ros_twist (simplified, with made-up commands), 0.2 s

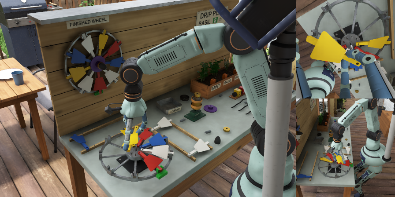R 398 211 1021, 0 -1 -100, 38 -93 1, 72, tips 0 -108 131, 11 3 147, -11 4 147. Base. Camera -97 822 1607, 50 -71 -49, -82 -58 0

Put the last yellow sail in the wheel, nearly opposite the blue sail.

twist: {linear: {x: 0.054, y: 0.131, z: -0.130}, angular: {x: 0.02, y: 0.04, z: -1.45}}
gripper: {position: 0.057}
thumb: {thumb_x: 0.000, thumb_y: 0.000, thumb_z: 0.000}
index: {index_x: 0.000, index_y: 0.000, index_z: 0.000}
middle: {middle_x: 0.000, middle_y: 0.000, middle_z: 0.000}
cmd_vel: {linear: {x: 0.000, y: 0.000}, angular: {z: 0.00}}
